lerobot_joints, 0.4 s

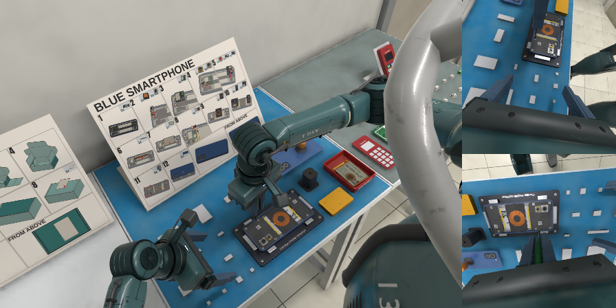R joints 59 36 -72 112 -114 98 75, 397 -126 892, 0 -1 -100, 10 100 -1, 12. L joints 46 31 -63 97 85 -69 -54, 403 9 867, -16 -62 -76, -97 26 0, 100. Torso joints 424. Base. Camera 151 191 1525, 46 -48 -75, -77 -64 -7
{"right_j1.pos": 58.9, "right_j2.pos": 36.4, "right_j3.pos": -71.9, "right_j4.pos": 111.6, "right_j5.pos": -113.6, "right_j6.pos": 97.9, "right_j7.pos": 75.4, "right_grip.pos": 11, "left_j1.pos": 45.6, "left_j2.pos": 31.4, "left_j3.pos": -62.6, "left_j4.pos": 97.2, "left_j5.pos": 85.3, "left_j6.pos": -69.3, "left_j7.pos": -54.5, "left_grip.pos": 91, "t1.pos": 423.7, "forward.pos": 0.0, "left.pos": 0.0, "turn_left.pos": 0.0}

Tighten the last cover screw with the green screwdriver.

{"right_j1.pos": 64.0, "right_j2.pos": 35.9, "right_j3.pos": -77.9, "right_j4.pos": 110.7, "right_j5.pos": -110.9, "right_j6.pos": 93.9, "right_j7.pos": 23.7, "right_grip.pos": 0, "left_j1.pos": 45.6, "left_j2.pos": 31.4, "left_j3.pos": -62.6, "left_j4.pos": 97.2, "left_j5.pos": 85.3, "left_j6.pos": -69.3, "left_j7.pos": -54.5, "left_grip.pos": 91, "t1.pos": 423.8, "forward.pos": 0.1, "left.pos": 0.0, "turn_left.pos": 0.0}
